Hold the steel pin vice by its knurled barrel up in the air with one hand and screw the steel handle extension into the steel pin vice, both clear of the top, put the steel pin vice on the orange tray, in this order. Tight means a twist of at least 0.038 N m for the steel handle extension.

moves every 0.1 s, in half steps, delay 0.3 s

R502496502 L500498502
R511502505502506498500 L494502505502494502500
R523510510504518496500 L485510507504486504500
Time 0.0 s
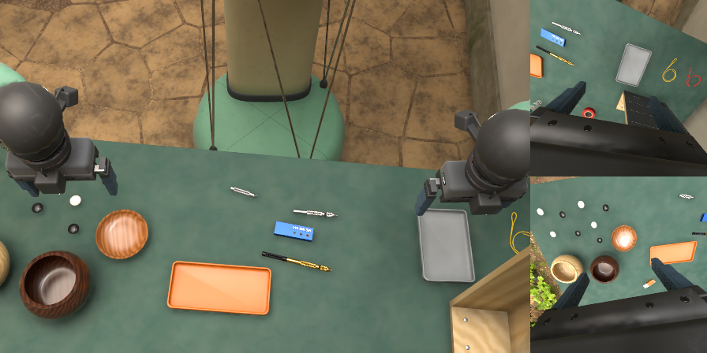C565 R428704337500600500600500504110e332662417 L580709333500600500600500504110e680671408

R540522518505532491500 L471520513507476507500
R557530525509544489460 L458530518509468509460
R565536528511552487460 L452534521511462511460
R569538528511554485460 L448536521511460511460
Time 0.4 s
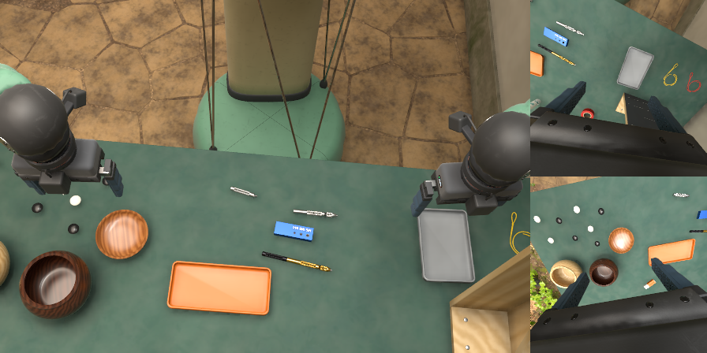C565 R432706338502600502600498495110e333663417 L578710334498600502599501510110e680672408

R569538528509554485470 L448536521511460511460
R569536528509554487500 L450534521511460511468
R571536529511556485500 L448536521511458513500
R569536530511554485500 L448536519511460513500
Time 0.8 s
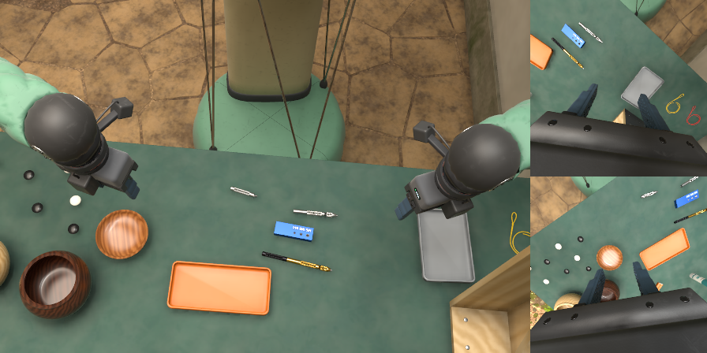C565 R445714343513599506591490459041e336670414 L567718337490599508593507537070e676679406

R569538530511554485500 L448536519511460513500
R567538526511554485500 L450536519511460511500
R569540528511556485500 L448538521511458511500
R567540528509554485500 L450538521511460513500
